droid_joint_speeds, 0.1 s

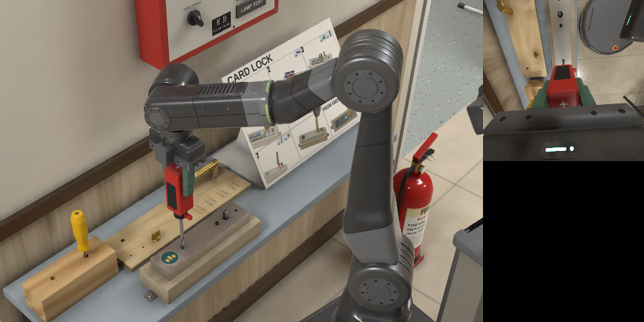R joints -39 16 86 1 77 118, 421 217 255, 0 2 -100, -98 -19 0, 42. Torso joints 381. Base. Camera -528 786 1204, 62 -47 -63, -60 -80 1

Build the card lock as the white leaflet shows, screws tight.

[0.01, 0.02, 0.04, 0.00, -0.07, -0.01, 0.71, -0.001, 0.000, 0.000, 0.00]
